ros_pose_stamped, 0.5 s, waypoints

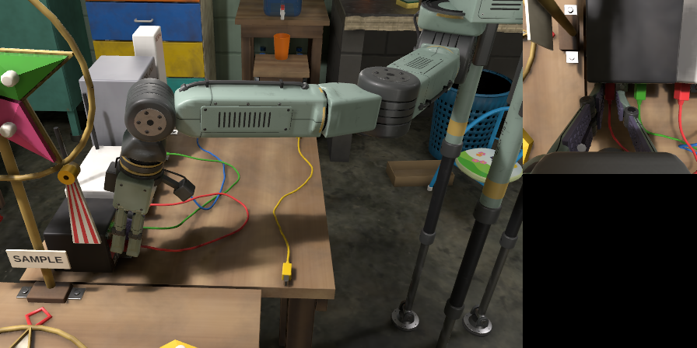R 821 419 856, 27 0 -96, 1 -100 0, 19. Base. Camera 578 1016 1387, 3 -83 -55, -100 -4 0
pose: {position: {x: 0.8205, y: 0.4194, z: 0.8559}, orientation: {x: -0.991, y: -0.007, z: -0.136, w: 0.001}}
gripper: {position: 0.0193}
base: {forward: 0.0000, left: 0.0000, turn_left: 0.000}

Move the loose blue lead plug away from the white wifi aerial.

pose: {position: {x: 0.8167, y: 0.4194, z: 0.8681}, orientation: {x: -0.991, y: 0.002, z: -0.136, w: 0.000}}
gripper: {position: 0.0292}
base: {forward: 0.0000, left: 0.0001, turn_left: 0.000}
